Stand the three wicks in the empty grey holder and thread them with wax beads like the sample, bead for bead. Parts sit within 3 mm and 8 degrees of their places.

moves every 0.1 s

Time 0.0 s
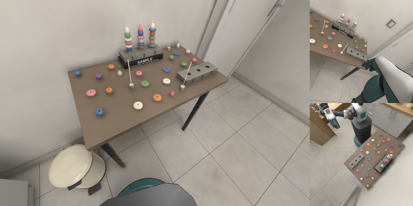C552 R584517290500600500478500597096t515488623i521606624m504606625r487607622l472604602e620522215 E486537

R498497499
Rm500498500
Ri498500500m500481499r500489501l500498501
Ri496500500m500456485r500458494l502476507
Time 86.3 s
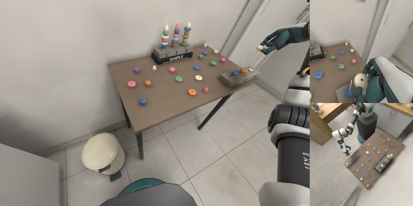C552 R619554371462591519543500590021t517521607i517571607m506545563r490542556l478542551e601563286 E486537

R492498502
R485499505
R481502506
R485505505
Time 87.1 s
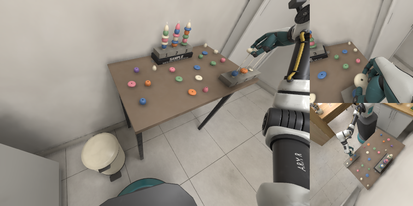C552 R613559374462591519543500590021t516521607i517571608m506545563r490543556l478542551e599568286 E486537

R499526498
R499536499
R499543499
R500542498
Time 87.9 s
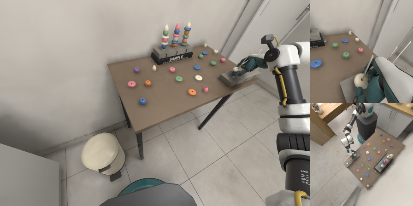C552 R613584375462591519543500590021t516522607i517571608m506545563r490543556l478542551e609576270 E486537

hold
R499499498
hold
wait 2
Rt500503499i501496499
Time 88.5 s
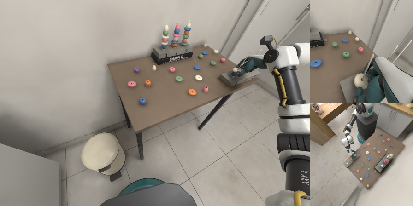C552 R613585374462591519543500590021t516522607i517571608m506545563r490543556l478542551e609576270 E486537

Rt499500500i500499500
Rt500498500i500502500
Rt499496500i499504500
Rt498493501i499507499m500499503r500499502l500499501
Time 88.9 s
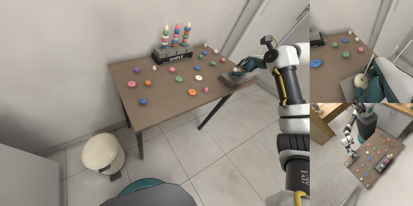C552 R613585374462591519543500590024t516519607i517573608m506545563r490543556l478542551e609576270 E486537

Rt500495501m500499506r500498506l501498505
Rt501498500i500503500m500500507r500499504l500499504
Rm500500506r500497504l501498504
R500493498m500500506r500499505l500499504
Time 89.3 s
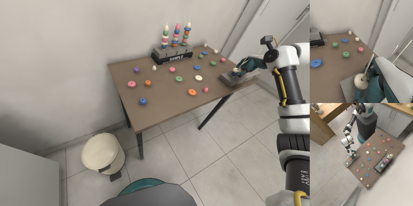C552 R613585374462591519543500590031t516515607i516579608m506544570r490541561l478540555e609576270 E486537

R500483498l501499504
R500473497l500500503
R500467495500501500500r500500502
R502461493r500500501l500500501
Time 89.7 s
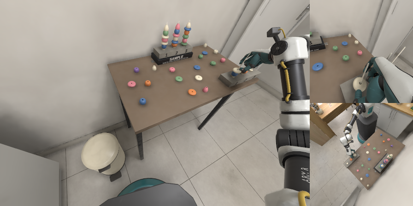C552 R613576374462591519544500590031t516515607i516579608m506544574r490540565l479539559e608574273 E486537

R503456490500502500500
R502455488499502499500
R501456486
R496463486499501499500
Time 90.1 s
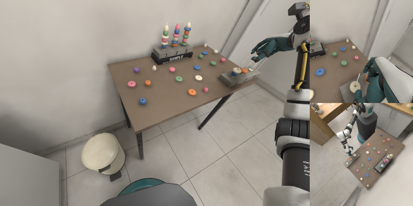C552 R615560370463591519546500589031t516515607i516579608m506544574r490540566l479539560e605569279 E486537

R492470487
R484480490500499499500
R474490495500496498500
R463501499499494498500
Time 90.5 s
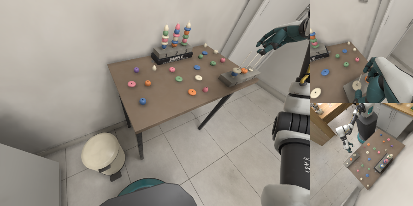C552 R609552367465592518545500589031t516515607i516579608m506544574r490540566l479539560e603567282 E486537

R454510503499492499500
R450518505500491500500
R449523506500490500500
R449526506500490500500
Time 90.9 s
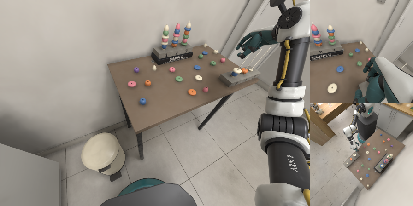C552 R591559369464592513534500594031t516515607i516579608m506544574r490540566l479539560e597574285 E486537

R450528505500490500500
R450530503500490501500
R451531502500490501500
R452531502500491502500
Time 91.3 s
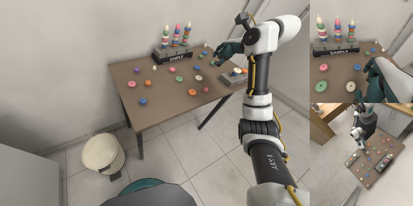C552 R571571371462592508521500598031t516515607i516579608m506544574r490540566l479539560e588585287 E486537

R453532501500491502500
R455532501501491502500
R459529500501491501500
R466524500500493501500
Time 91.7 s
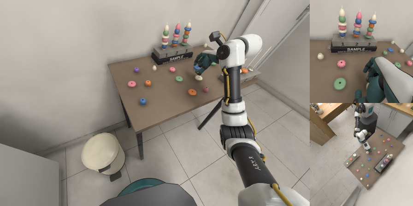C552 R554584372459591504509500600031t516515607i516579608m506544574r490540566l479539560e577596287 E486537

R475517500500495501500
R484511499500497501500
R491505499
R496501499
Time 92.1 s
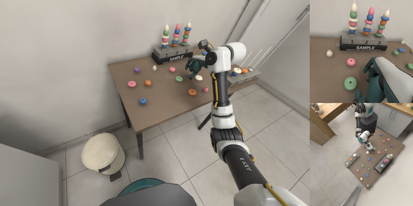C552 R546590372458591502504500600031t516515607i516579608m506544574r490540566l479539560e572600287 E486537

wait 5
R500498499
hold
hold
hold
R493505499
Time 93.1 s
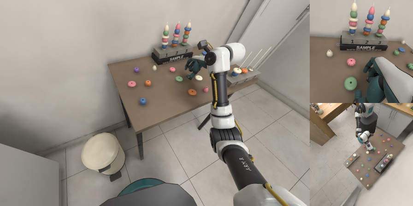C552 R546590372458591501504500600031t516515607i516579608m506544574r490540566l479539560e571600287 E486537

R486512499
R482519499
R483519499
R488518499
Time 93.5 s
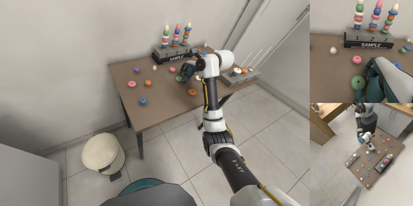C552 R540598372458591501504500600031t516515607i516579608m506544574r490540566l479539560e566605285 E486537

R493514499
R497508499
R498503499
hold
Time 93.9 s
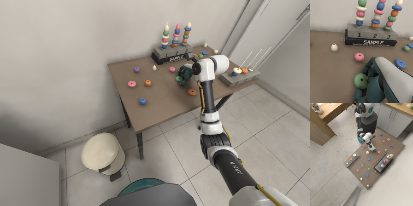C552 R539601372458591502504500600031t516515607i516579608m506544574r490540566l479539560e564607283 E486537

hold
R499498499
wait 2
Rt500505499i500495500
hold
Ri501495500
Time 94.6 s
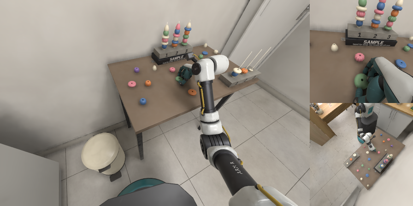C552 R539601372458591501504500600025t516519606i516574608m506544574r490540566l479539560e564607283 E486537

Rt501504500i501495500
Ri501495500
Rt501501500i500498500
Ri500498499
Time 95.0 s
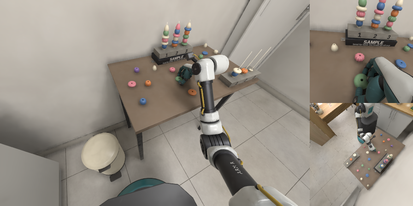C552 R539601372458591502504500600022t517521607i517572608m506544574r490540566l479539560e564607283 E486537

Rt499503499i500496498m500500497r500501498l500501498
Rt500505499i501494498r500500497l501500497
Rm500500497r500500497l501501497
R501493500t500507498i501493498m500500497r500500497l501501498
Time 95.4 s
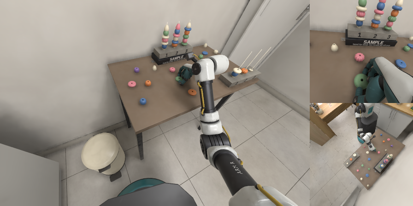C552 R539601372458591501504500600021t517521607i517570607m506544571r490540563l479540557e564607283 E486537

R504484503m500500497r500500497l501500498
R510472509m500500497r500500497l500500498
R516464516i501493498m500500497r500500497l500500498
R521457520t500504499i501495499m500500497l500500498
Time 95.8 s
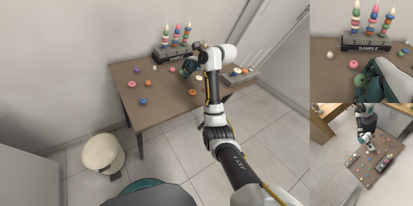C552 R544591377458591501504500600021t516521607i517571608m506544567r490540559l479540554e565601289 E486537

R524454522t500502499i501496499m500500497r500501498l500501498
R525451522t500503499m500501499
R524450520r499502500l500501500
R522450516m500500502l500500501
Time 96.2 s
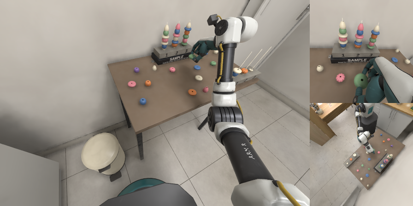C552 R552575385457590501504501600021t517521607i517571608m506544565r490541558l479541553e566584299 E486537

R520454513
R516462509
R511471506
R506480503
